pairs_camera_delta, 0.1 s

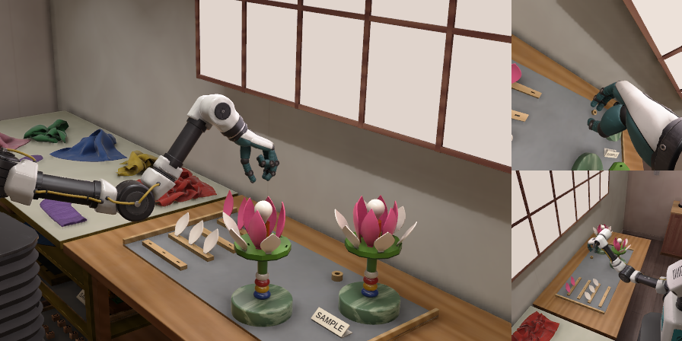R 10 15 1930, 10 97 23, 89 -19 41, 23, tips 15 28 124, 24 66 125, 6 66 125, -10 40 66, -21 39 59. Base. Camera 915, 1 -94 -33

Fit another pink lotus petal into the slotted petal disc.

position x=-17 y=+1 z=+60 rotation rx=+1.3 ry=-2.3 rz=+0.5 thumb thumb_x=+0 thumb_y=+0 thumb_z=+1 index index_x=+0 index_y=+0 index_z=+0 middle middle_x=+0 middle_y=+0 middle_z=+0 ring ring_x=+0 ring_y=+0 ring_z=+0 little little_x=+0 little_y=+0 little_z=+0 | base forward=+0 left=+0 turn_left=+0.0
